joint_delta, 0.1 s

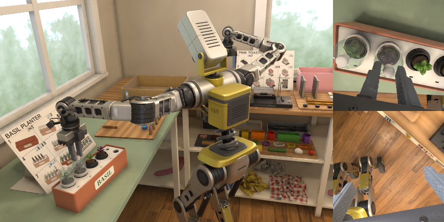R joints 3 106 31 119 -58 110 -141, 281 -350 1116, 0 0 -100, 0 -100 0, 110. L joints 69 128 -73 89 103 -90 -7, 116 656 990, 0 0 -100, 49 -87 0, 24. Torso joints 372. Base. Camera -924 927 1583, 76 -52 -39, -58 -81 -6

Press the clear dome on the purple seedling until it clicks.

L502500494501499505500508
